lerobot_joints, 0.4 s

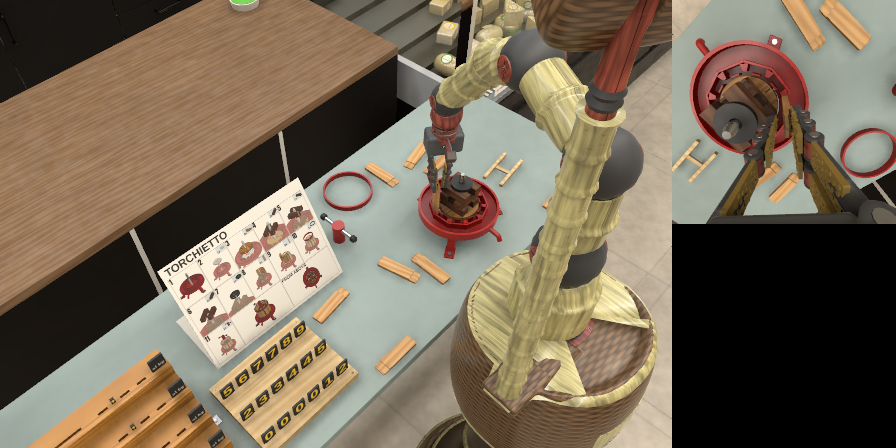R joints 23 -1 72 69 1 39 9, 511 -198 179, 1 1 -100, 53 85 1, 18. Torso joints 418. Base. Camera -261 724 1415, 52 -38 -76, -64 -76 -5
{"j1.pos": 22.8, "j2.pos": -0.6, "j3.pos": 72.3, "j4.pos": 69.4, "j5.pos": 0.9, "j6.pos": 38.6, "j7.pos": 8.8, "grip.pos": 14, "t1.pos": 418.4, "forward.pos": 0.0, "left.pos": 0.0, "turn_left.pos": 0.0}

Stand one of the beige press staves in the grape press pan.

{"j1.pos": 22.3, "j2.pos": -2.9, "j3.pos": 70.7, "j4.pos": 70.7, "j5.pos": 0.8, "j6.pos": 41.0, "j7.pos": 9.1, "grip.pos": 36, "t1.pos": 418.4, "forward.pos": 0.0, "left.pos": 0.0, "turn_left.pos": 0.0}
